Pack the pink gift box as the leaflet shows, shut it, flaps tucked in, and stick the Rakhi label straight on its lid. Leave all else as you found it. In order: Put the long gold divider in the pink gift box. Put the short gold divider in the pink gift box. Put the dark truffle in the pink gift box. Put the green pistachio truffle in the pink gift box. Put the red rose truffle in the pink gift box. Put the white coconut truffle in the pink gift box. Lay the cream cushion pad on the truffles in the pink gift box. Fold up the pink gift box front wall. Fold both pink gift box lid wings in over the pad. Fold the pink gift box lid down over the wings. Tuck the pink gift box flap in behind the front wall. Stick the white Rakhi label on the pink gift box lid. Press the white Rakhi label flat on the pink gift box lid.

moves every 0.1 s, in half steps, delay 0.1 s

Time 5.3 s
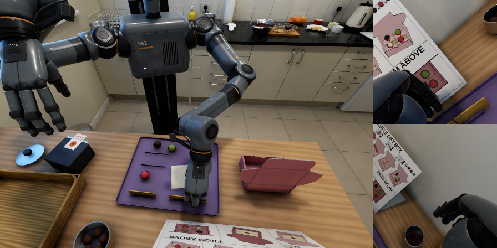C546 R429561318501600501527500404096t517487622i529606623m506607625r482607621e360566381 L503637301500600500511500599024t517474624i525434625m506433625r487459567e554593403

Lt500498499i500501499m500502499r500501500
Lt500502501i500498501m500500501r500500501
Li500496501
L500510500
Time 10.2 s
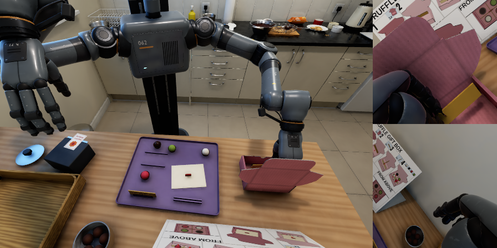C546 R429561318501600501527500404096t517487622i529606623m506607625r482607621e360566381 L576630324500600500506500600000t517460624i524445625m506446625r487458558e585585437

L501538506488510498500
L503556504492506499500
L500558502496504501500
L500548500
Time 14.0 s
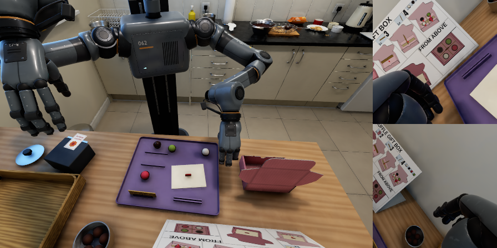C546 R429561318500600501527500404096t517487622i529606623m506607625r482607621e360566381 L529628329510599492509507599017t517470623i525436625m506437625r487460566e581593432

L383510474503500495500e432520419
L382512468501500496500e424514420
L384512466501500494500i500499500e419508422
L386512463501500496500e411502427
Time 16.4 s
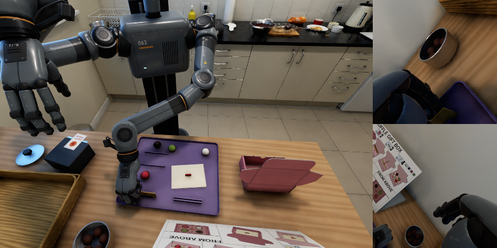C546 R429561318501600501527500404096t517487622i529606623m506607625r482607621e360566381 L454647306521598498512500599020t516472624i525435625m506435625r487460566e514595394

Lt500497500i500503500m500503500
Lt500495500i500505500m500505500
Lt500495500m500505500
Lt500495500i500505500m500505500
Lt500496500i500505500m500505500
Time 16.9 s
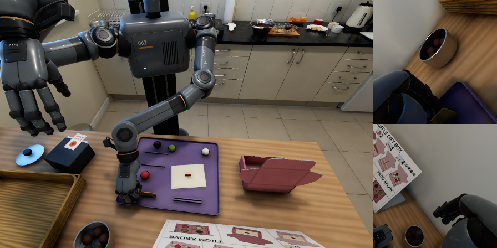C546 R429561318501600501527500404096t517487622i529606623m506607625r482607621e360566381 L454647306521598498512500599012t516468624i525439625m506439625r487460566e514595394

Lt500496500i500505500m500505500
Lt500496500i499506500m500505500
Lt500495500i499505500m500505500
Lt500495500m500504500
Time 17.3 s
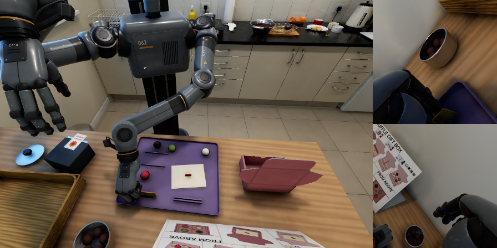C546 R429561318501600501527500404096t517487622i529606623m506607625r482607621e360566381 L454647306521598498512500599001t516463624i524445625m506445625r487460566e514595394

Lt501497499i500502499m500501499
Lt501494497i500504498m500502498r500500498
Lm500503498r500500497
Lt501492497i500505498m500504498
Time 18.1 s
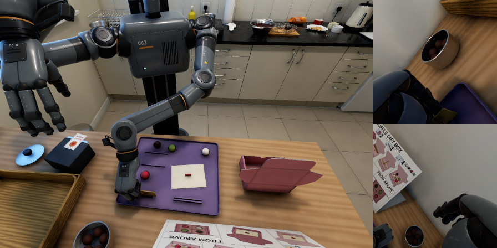C546 R429561318501600501527500404096t517487622i529606623m506607625r482607621e360566381 L454644306521598498512500599000t517461623i524447625m506447624r487460562e514595393

L506410501500506500500t501493498r500500497e527464488
L508396503500508502500e530456486
L515388504500510502500
L523388509500512500500r500499499
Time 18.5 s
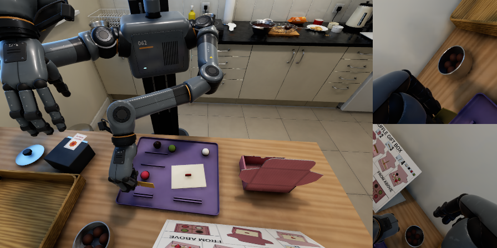C546 R429561318501600501527500404096t517487622i529606623m506607625r482607621e360566381 L455627306520598496516500599000t517461624i524447625m506447624r487460559e519588391

L530392512502516500500
L542396514502520502500
L557402520500524502500
L574420526500530502500e583478515
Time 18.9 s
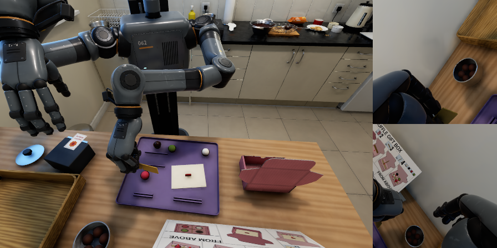C546 R429561318501600501527500404096t517487622i529606623m506607625r482607621e360566381 L462603309519598494528500596000t517461623i524447625m506447624r487459558e529580390

L589438532502536502500e592490526
L600460537502540502500
L606482538502540502500
L608500538500540502500
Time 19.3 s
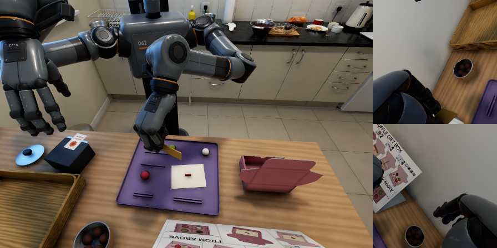C546 R429561318501600501527500404096t517487622i529606623m506607625r482607621e360566381 L483588317515598488555501583000t517461623i524447625m506447624r487459558e548579395

L610512539500540502500
L610522537502540502500
L608528536502538502500
L608534534502536500500
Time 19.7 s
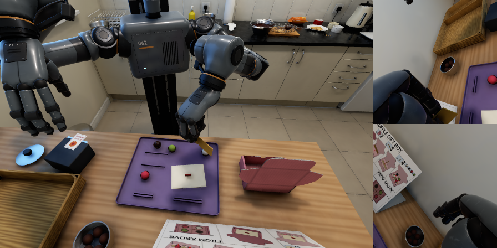C546 R429561318501600501527500404096t517487622i529606623m506607625r482607621e360566381 L507591325510598484578502563000t517461623i524447625m506447624r487459558e566584408

L605536532502534500500
L605538528502534500500
L607540526500534500500
L606542524500532500500
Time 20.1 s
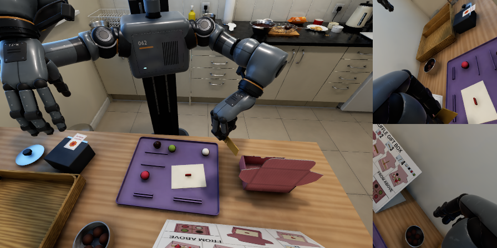C546 R429561318501600501527500404096t517487622i529606623m506607625r482607621e360566381 L527597331506598482590502543000t517461623i524447625m506447624r487459558e576588422

L608546521502532498500
L607548515502532498500
L604552510500530498500
L597558503500528498500
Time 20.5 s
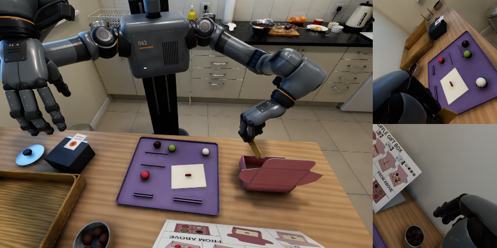C546 R429561318501600501527500404096t517487622i529606623m506607625r482607621e360566381 L553608336502598480599501516000t517461623i524447625m506447624r487459558e580590429

L590566494499526496500
L570572482499522496500
L547574475499516496500
L525562474499510496500
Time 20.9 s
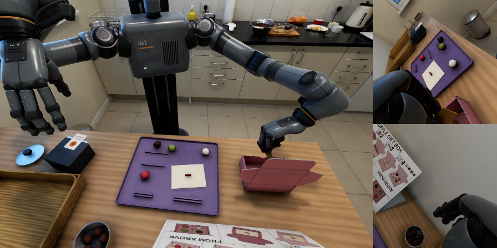C546 R429561318501600500527500404096t517487622i529606623m506607625r482607621e360566381 L570622334499598479600501497000t517461623i524447625m506447624r487459558e578590425

L509544481500506498500
L503522490500502498500
hold
hold
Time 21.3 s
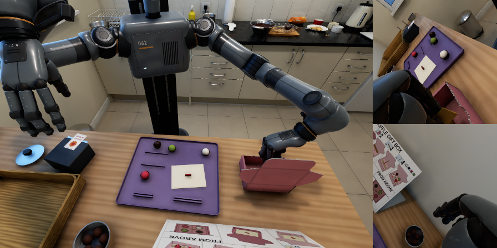C546 R429561318501600501527500404096t517487622i529606623m506607625r482607621e360566381 L573630330499598479600500493000t517461623i524447625m506447624r487459558e573590419

hold
L502512500501502504500
L504524497499506510500
L504528497
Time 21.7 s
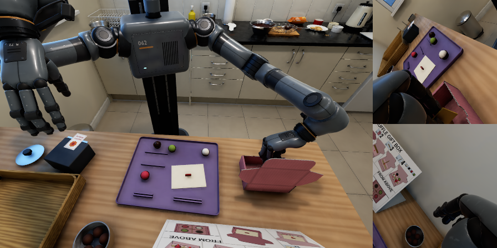C546 R429561318501600501527500404096t517487622i529606623m506607625r482607621e360566381 L573632330497598479600502492000t517461623i524447625m506447624r487459558e573591418

L502528500
L500518502
hold
hold
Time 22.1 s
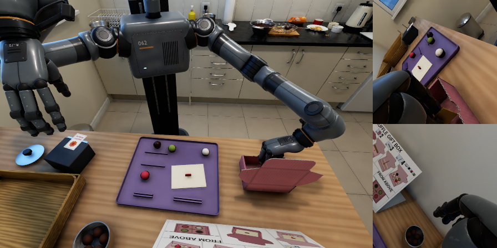C546 R429561318501600501527500404096t517487622i529606623m506607625r482607621e360566381 L573637330494598479599504491000t517461623i524447625m506447624r487459558e571592417

hold
L500506498
L498514500
L498518500
L500520500
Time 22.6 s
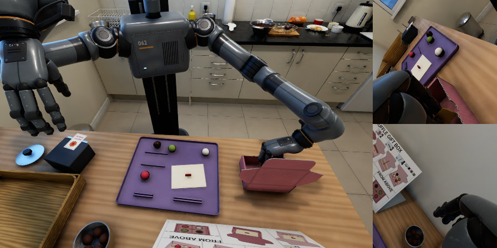C546 R429561318501600501527500404096t517487622i529606623m506607625r482607621e360566381 L573638330494598479600504491000t517461623i524447625m506447624r487459558e571592417

L500520500
L498518500
L500516500
L500514500
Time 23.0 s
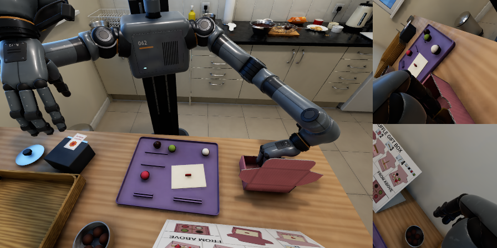C546 R429561318501600501527500404096t517487622i529606623m506607625r482607621e360566381 L573643330494598479599504491000t517461623i524447625m506447624r487459558e570594416

L500514498
L500514498t500494498i500503499m500502499r500499500
Lt500498500i500501500m500501500r500499500
L500502500t500501500i500499500m500499500r500501500
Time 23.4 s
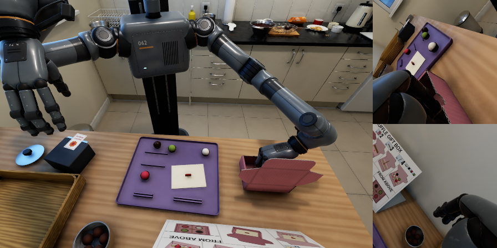C546 R429561318501600501527500404096t517487622i529606623m506607625r482607621e360566381 L573646330494598479600504491000t516461623i524447625m506447624r487458558e569594415

Lt500501500i500499500m500499500r500501500
Lt500502500i500498500m500498500
Lt500503500i500497500m500497500
Lt500506500i501493500m500494500r500500501
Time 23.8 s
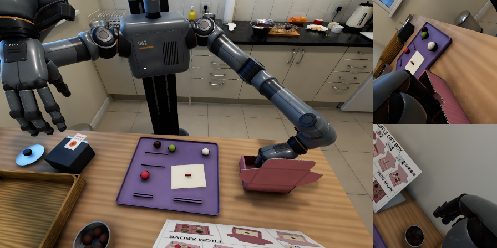C546 R429561318501600501527500404096t517487622i529606623m506607625r482607621e360566381 L573646330494598479600504491001t516463624i524445625m506445625r487459558e569594415

Lm500493500r500501505
Lm500495500r500501506
Li500498500r500500506
Lr500500504
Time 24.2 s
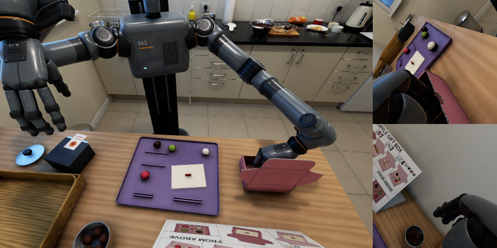C546 R429561318501600501527500404096t517487622i529606623m506607625r482607621e360566381 L573646330494598479600504491014t516469624i525439625m506438625r487460562e569594415

Lt501500500
hold
hold
L500484500
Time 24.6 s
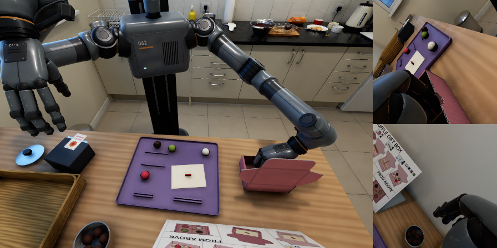C546 R429561318501600501527500404096t517487622i529606623m506607625r482607621e360566381 L573646330494598479600504491015t517469624i525438625m506438625r487460566e569594415

L500464500
L500446500e515478506
L500436500
L500444502
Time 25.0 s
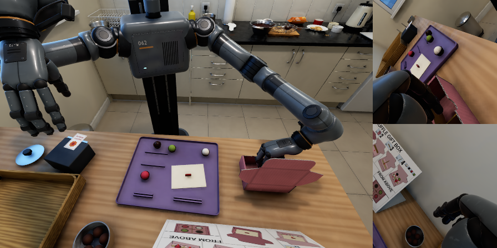C546 R429561318501600501527500404096t517487622i529606623m506607625r482607621e360566381 L573637330495598479600503491015t517469624i525438625m506438625r487460566e571592416

L500460502
L500480498
R500500500 L500494498
hold
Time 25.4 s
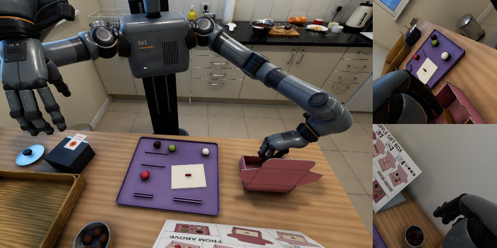C546 R429561318501600501527500404096t517487622i529606623m506607625r482607621e360566381 L573630330495598479600504491015t517469624i525438625m506438625r487460566e572589417

L500500502
hold
Lt500505501i501493501m500503498
Lt499518502i502480503m500514486
Lt499533501i503466501m500518469
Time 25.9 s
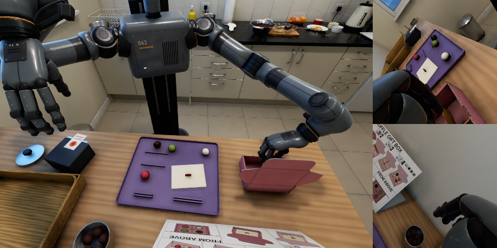C546 R429561318501600501527500404096t517487622i529606623m506607625r482607621e360566381 L573630330494598479600504491016t517469624i525436625m506438624r487460566e572589417

Lt500537498i503468498m500512460
Lt501528496i503477496m500506469
Lm500501484
Lm500501494
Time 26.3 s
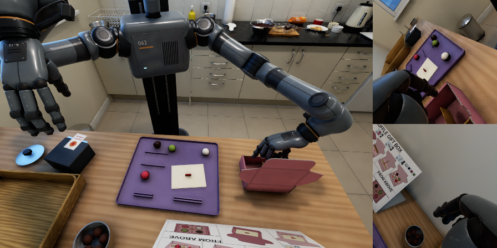C546 R429561318501600501527500404096t517487622i529606623m506607625r482607621e360566381 L573630330494598479600504491063t517507624i528399625m506456583r487460566e572589417

Lm500499495
L498498500502498500500t500499500i500501500
L486490502502494502500t500495502i500505502m500500497r500500499
L468484502503490504500t500498501i500501501m500501500r500500501
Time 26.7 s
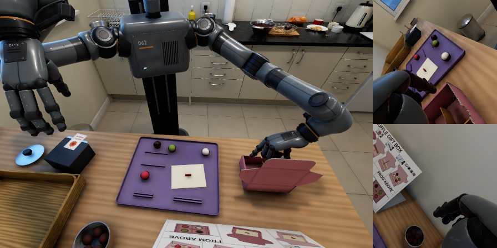C546 R429561318501600501527500404096t517487622i529606623m506607625r482607621e360566381 L573630330495598479600504491071t517513622i529395624m506456575r487460566e572589417

L440484506503486504500t500498501i500502501
L415486510505484505500t500496501i500504500m500500501r500500501
L397492516505482505500t500493502i500504501m500499499r500500499
L390498519503480506500t500498501i500501500m500499500r500500499
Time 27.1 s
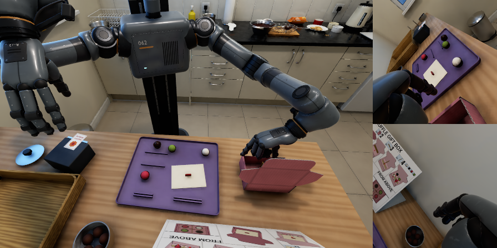C546 R429561318501600501527500404096t517487622i529606623m506607625r482607621e360566381 L563627331494598481600506500066t517510623i529398625m506457575r487460567e574594422

L386502522503480508500t500497500i500502500r500499500e507532535
L386506524503480508500t500497501i500504501m500500499r500500499
L386510526503480506500t499500500i500501500m500501500r500500501
L387512528501480508500t499497499i499504499
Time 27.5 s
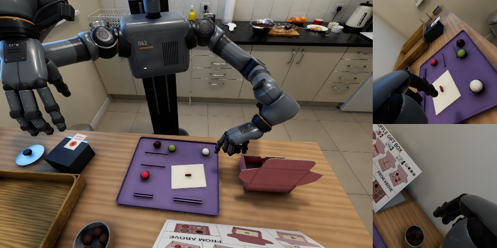C546 R429561318501600501527500404096t517487622i529606623m506607625r482607621e360566381 L536627335493598483598510517058t517504624i528403626m506456575r487459566e576601430

L389512529501480508500t499496499i499507499m500500501r500500501
L389512529503482506500t500491499i499509499
L389514529501482508500t500499500i500501500
L390516533501480508500t500494500i499506500m500500498r500500498
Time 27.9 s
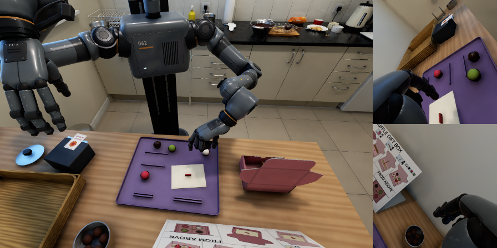C546 R429561318501600501527500404096t517487622i529606623m506607625r482607621e360566381 L511630342492598483594513532049t517499624i527411625m506456575r487460567e573608433

L392514533501480508500t500497500m500500499r500500499
L392516535501480508500t500494500i499505500m500500501r500500501
L400516534501482508500i499505500m500500501r500500501
L411514530501484508500t500497500i499505500
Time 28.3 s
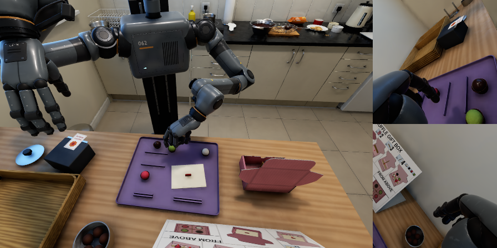C546 R429561318501600501527500404096t517487622i529606623m506607625r482607621e360566381 L487633349489598483587518546041t517494624i527416625m506456574r487460566e567616433

L434512521503486508500t500498500
L458512514503490506500t500498500
L479506509t500498500
Lt500497500
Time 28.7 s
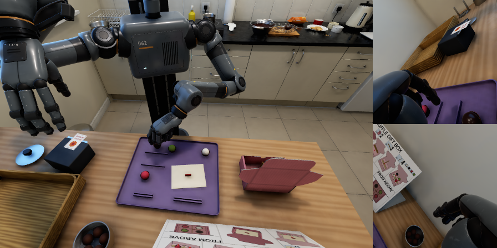C546 R429561318501600501527500404096t517487622i529606623m506607625r482607621e360566381 L471636354486598483580521555036t517491624i526421625m506456575r487460567e559623433

Lt500497500
Lt500501500i500501500
L500502500t500497500i499505500m500500498r500500498
L495510509t500500499i500501500m500500499r500500499
L491520519t500495500i500504500m500500499r500500499
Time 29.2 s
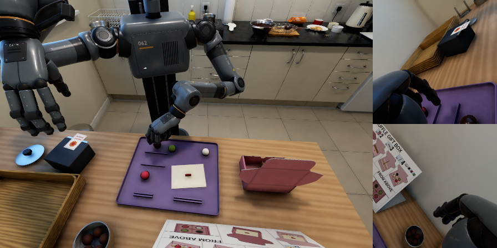C546 R429561318501600501527500404096t517487622i529606623m506607625r482607621e360566381 L470637354485597483580522556033t517489624i526422625m506456575r487460566e558624433

L487532526t500499500i500497500m500500501r500500501
L487542524
L492540513
L497534505
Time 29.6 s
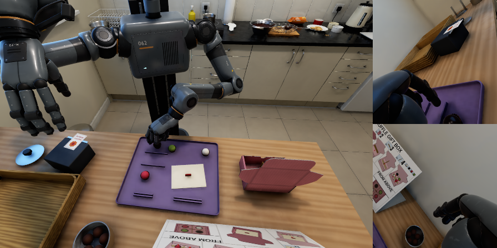C546 R429561318501600501527500404096t517487622i529606623m506607625r482607621e360566381 L468643359485597483580522555030t517486624i526422625m506456574r487460566e557627438

L500520502
hold
hold
Lt500497500i500503500
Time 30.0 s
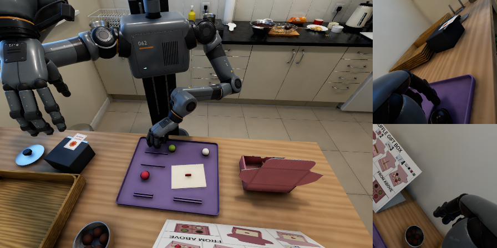C546 R429561318501600501527500404096t517487622i529606623m506607625r482607621e360566381 L468648360485598483580522555031t517486624i526421625m506456575r487460566e557628440

Lt500492500i499508500
Lt500488500i499512500
Lt500489500i499512500
Lt500499500i500502500
L500500500t500498499i500504499m500500498r500500498
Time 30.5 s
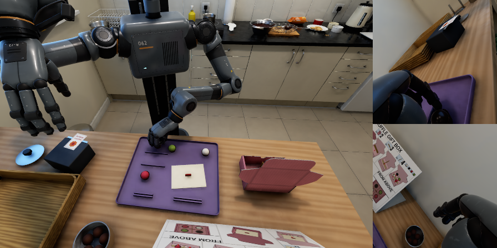C546 R429561318501600501527500404096t517487622i529606623m506607625r482607621e360566381 L468648360485598483580522555018t517477624i526430625m506456575r487460566e557628440

L500502500500498500500m500500497r500500497
Lt500495499i499506499
L500500500500500500500m500500497r500500497
Lm500500497r500500497
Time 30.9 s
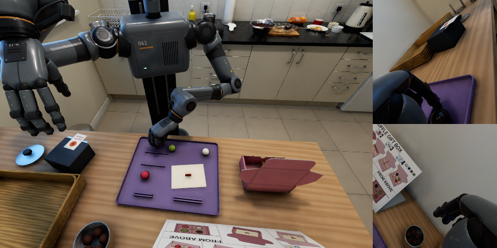C546 R429561318501600501527500404096t517487622i529606623m506607625r482607621e360566381 L468648359485597483580522556015t516476623i525433625m506456572r487460564e557628440

Lt501496500m500500497
L500498500r500499498
L502484500500496500500
L507466495500488500500e492504501
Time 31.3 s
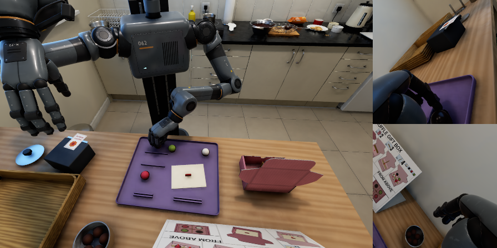C546 R429561318501600501527500404096t517487622i529606623m506607625r482607621e360566381 L468648359485597483580522556014t516475624i525433625m506456569r487459561e557628440

L526446486498476500500e490506503
L547436475498464500500
L570444466498454500500
L589460459498448498500
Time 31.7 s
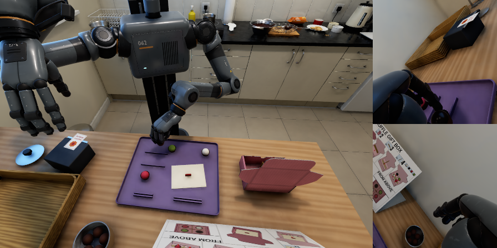C546 R429561318501600501527500404096t517487622i529606623m506607625r482607621e360566381 L474637356488597480569523569014t516475624i525433625m506456569r487459560e556629441

L601472458498446498500
L603482459498446500500
L605490459496446499500
L605494459496448499500
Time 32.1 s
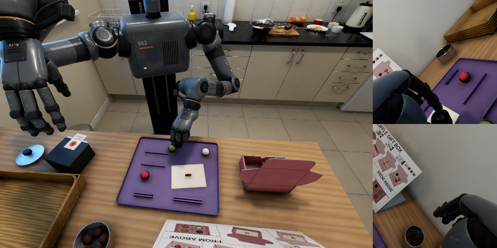C546 R429561318501600501527500404096t517487622i529606623m506607625r482607621e360566381 L492631348496597476541524588014t516475624i525433625m506456569r487459560e556629444

L608496461496450499500
L608500463498448498500
L608502463498448498500
L610500463496450499500
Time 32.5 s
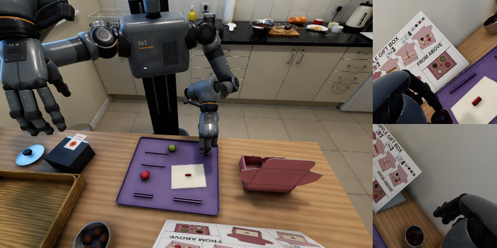C546 R429561318501600501527500404096t517487622i529606623m506607625r482607621e360566381 L516629340506596474504526596014t516475624i525433625m506456569r487459560e555630445

L610500463496450499500
L608502463498450498500
L608502463498452498500e502486469
L608502463496452499500e503482465
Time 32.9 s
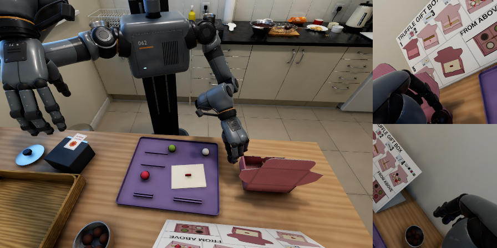C546 R429561318501600500527500404096t517487622i529606623m506607625r482607621e360566381 L543629331517596476463528589014t516475624i525433625m506456569r487459560e554630441

L610500463496450499500e500480458
L608502461498450498500
L602502462498452498500
L590502465496456499500
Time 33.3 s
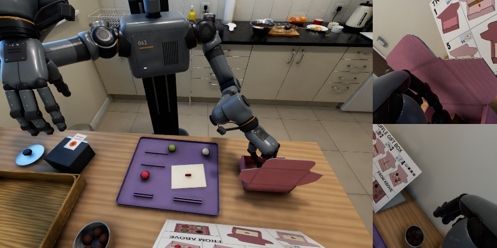C546 R429561318501600500527500404096t517487622i529606623m506607625r482607621e360566381 L568630323524595482434530569014t516475624i525433625m506456569r487459560e554625432

L565504475496464499500
L538506485498474498500
L517504492500486498500
hold
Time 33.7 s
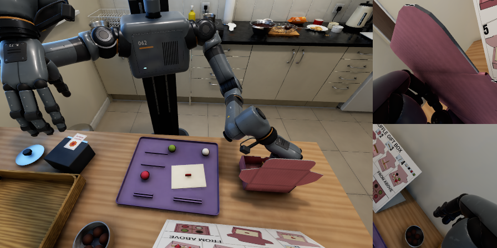C546 R429561318501600501527500404096t517487622i529606623m506607625r482607621e360566381 L583631318529595488417531547014t516475624i525433625m506456569r487459560e552620422

L500500500500500498500
hold
L500502500
L498516500
